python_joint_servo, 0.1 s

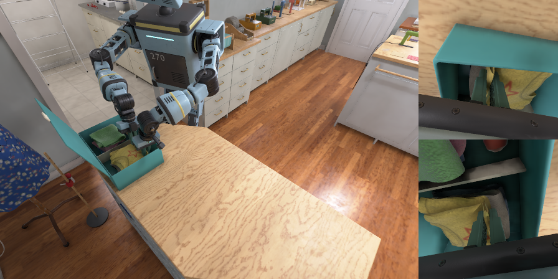R joints 94 -1 -104 60 82 -61 -2, 556 68 78, 23 16 -96, -91 39 -15, 7. L joints 93 25 -99 60 102 -65 -84, 593 161 80, 4 -28 -96, 90 -40 15, 7. Torso joints 504. Base. Camera 1084 699 818, -66 -28 -70, -39 92 0
right.servo_j([1.636, -0.024, -1.807, 1.055, 1.425, -1.056, -0.029])
right.gripper.move(0.007)
left.servo_j([1.618, 0.441, -1.728, 1.053, 1.789, -1.130, -1.461])
left.gripper.move(0.007)
torso.move(0.504)
base.move(0.000, 0.000, 0.000)

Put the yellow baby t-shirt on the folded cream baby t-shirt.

right.servo_j([1.647, -0.028, -1.825, 1.049, 1.462, -1.047, -0.037])
right.gripper.move(0.006)
left.servo_j([1.621, 0.436, -1.729, 1.045, 1.792, -1.144, -1.462])
left.gripper.move(0.006)
